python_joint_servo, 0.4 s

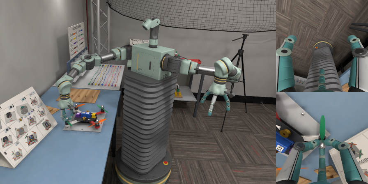R joints 86 15 -110 44 -103 86 -140, 652 -188 81, 0 0 -100, 79 -61 0, 14, tips 0 -15 146, 13 7 146, -13 8 146. L joints 94 110 -70 114 -139 145 -44, 204 579 304, 0 0 -100, 99 15 0, 142, tips 0 82 147, 71 -41 147, -71 -41 147. Torso joints 408. Base. Camera 1245 873 810, -71 -57 -41, -65 76 6
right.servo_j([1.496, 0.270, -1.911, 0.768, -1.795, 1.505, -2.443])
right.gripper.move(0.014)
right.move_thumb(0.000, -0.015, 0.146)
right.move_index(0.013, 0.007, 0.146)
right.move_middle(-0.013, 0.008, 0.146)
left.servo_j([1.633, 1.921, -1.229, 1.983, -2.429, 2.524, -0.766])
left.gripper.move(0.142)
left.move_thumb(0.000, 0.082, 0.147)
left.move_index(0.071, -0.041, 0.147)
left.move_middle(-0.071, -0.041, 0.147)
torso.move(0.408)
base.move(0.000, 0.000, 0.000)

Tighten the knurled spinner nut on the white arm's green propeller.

right.servo_j([1.469, 0.273, -1.840, 0.762, -1.879, 1.539, -1.341])
right.gripper.move(0.000)
right.move_thumb(0.000, -0.003, 0.141)
right.move_index(-0.002, -0.001, 0.137)
right.move_middle(0.002, -0.002, 0.138)
left.servo_j([1.639, 1.922, -1.238, 1.985, -2.427, 2.517, -0.762])
torso.move(0.410)
